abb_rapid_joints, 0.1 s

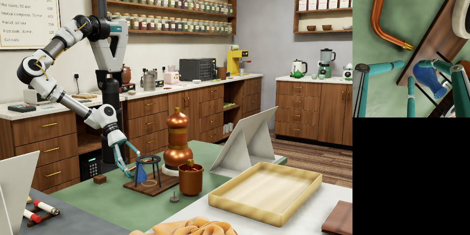R joints 22 62 -78 103 -1 -40 85, 490 -333 756, 54 0 -84, 84 0 54, 35, tips 0 -24 200, 20 12 200, -21 12 199. Torso joints 502. Base. Camera 1516 -1332 1292, -60 77 -20, 79 61 -1
MoveAbsJ [21.9,62.3,-78.2,103.1,-1.0,-40.3,85.3], vmax, fine, tool0;
g_MoveTo 34.6;
Set_thumb [0.0,-23.6,199.5];
Set_index [20.3,12.2,199.8];
Set_middle [-20.7,11.6,199.1];
Set_torso [502.0];
Set_base [0.0,0.0,0.0];

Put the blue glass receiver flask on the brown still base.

MoveAbsJ [22.7,62.0,-78.3,102.6,0.0,-40.3,84.4], vmax, fine, tool0;
g_MoveTo 25.5;
Set_thumb [0.0,-18.6,199.5];
Set_index [15.3,9.2,199.8];
Set_middle [-16.7,9.6,199.1];
Set_base [0.0,0.1,0.0];
